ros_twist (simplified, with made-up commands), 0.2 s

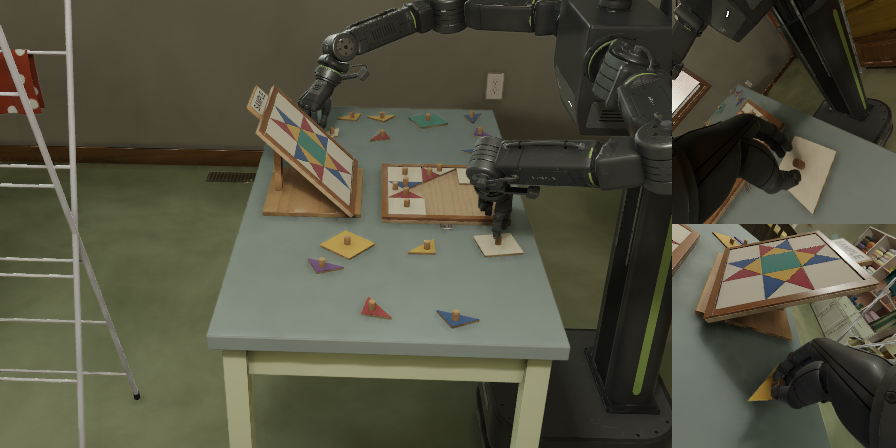R 653 -148 49, 0 0 -100, 60 80 0, 6, tips 13 31 104, 20 49 106, 5 50 105, -8 34 53, -18 33 48. L 286 289 40, 0 0 -100, 31 95 -1, 25, tips 13 -21 104, 20 -58 105, 5 -58 105, -8 -34 55, -18 -33 50. Base. Camera 540 1665 797, 3 -88 -48, -100 -4 0

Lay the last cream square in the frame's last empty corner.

right_twist: {linear: {x: -0.191, y: 0.064, z: 0.015}, angular: {x: -0.01, y: -0.01, z: 0.46}}
right_gripper: {position: 0.000}
right_thumb: {thumb_x: 0.000, thumb_y: 0.000, thumb_z: 0.000}
right_index: {index_x: 0.000, index_y: 0.000, index_z: 0.000}
right_middle: {middle_x: 0.000, middle_y: 0.000, middle_z: 0.000}
right_ring: {ring_x: 0.000, ring_y: 0.000, ring_z: 0.000}
right_little: {little_x: 0.000, little_y: 0.000, little_z: 0.000}
left_twist: {linear: {x: 0.000, y: 0.000, z: 0.000}, angular: {x: 0.00, y: 0.00, z: 0.00}}
left_gripper: {position: 0.025}
left_thumb: {thumb_x: 0.000, thumb_y: 0.000, thumb_z: 0.000}
left_index: {index_x: 0.000, index_y: 0.000, index_z: 0.000}
left_middle: {middle_x: 0.000, middle_y: 0.000, middle_z: 0.000}
left_ring: {ring_x: 0.000, ring_y: 0.000, ring_z: 0.000}
left_little: {little_x: 0.000, little_y: 0.000, little_z: 0.000}
cmd_vel: {linear: {x: 0.000, y: 0.000}, angular: {z: 0.00}}
